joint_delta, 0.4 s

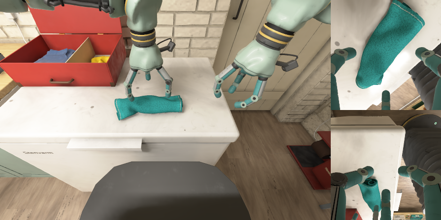R joints 125 49 -104 116 -89 97 64, 408 -187 126, 0 21 -98, -87 49 11, 50, tips 0 -33 147, 29 17 147, -29 17 147. L joints 123 18 -111 97 -88 94 -70, 467 53 100, 0 0 -100, -38 -93 0, 115, tips 0 65 147, 56 -33 147, -57 -33 147. Torso joints 218. Base. Head 0 48. Camera 104 -1 401, 67 0 -75, 0 -100 0

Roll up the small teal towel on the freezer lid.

R500500500500500500500501t500500500i500500500m500500500 L492461512480504499502488t500495500i493504500m506504500
